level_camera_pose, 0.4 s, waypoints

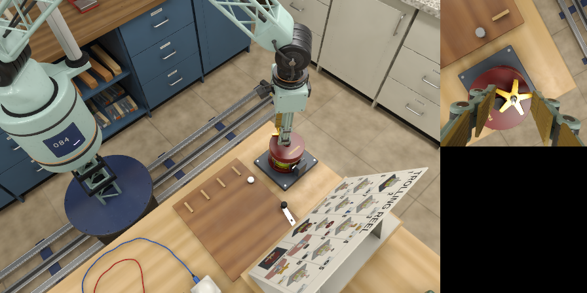R 137 891 638, 0 100 0, -5 0 100, 58. Camera 1056, -6 83 55, 100 7 0
R534723410500600500495500600058

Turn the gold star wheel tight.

R534723410500600500495500600068
